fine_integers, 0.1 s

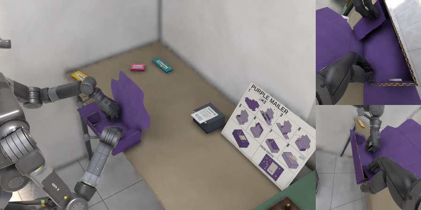R 406 -117 852, 6 11 -99, 52 85 13, 57, tips 16 10 125, 21 81 126, 4 83 125, -13 85 122, -27 80 109. L 498 81 798, 16 10 -98, -44 90 2, 0, tips 15 -37 124, 21 -50 124, 5 -50 124, -12 -48 121, -27 -50 109. Base. Camera -51 -1238 2166, 40 63 -67, 84 -54 0
40646,-11744,85171,8410,29895,1937,5681,1561,1011,12450,2089,8095,12566,412,8289,12506,-1251,8471,12186,-2745,7986,10912,49817,8075,79764,-6661,28851,961,0,1501,-3690,12434,2058,-4955,12406,459,-4962,12409,-1223,-4762,12063,-2715,-4994,10914,0,0,0

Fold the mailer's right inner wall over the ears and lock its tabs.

41147,-12678,84842,4915,30812,1924,6290,1469,825,12447,2091,8569,12549,398,8578,12528,-1262,8647,12154,-2694,8669,10958,49417,8385,77451,-6599,29057,1284,60,1683,-5491,11815,2036,-4419,12207,462,-4874,12369,-1203,-4760,12033,-2750,-5062,10922,-19,-6,-6
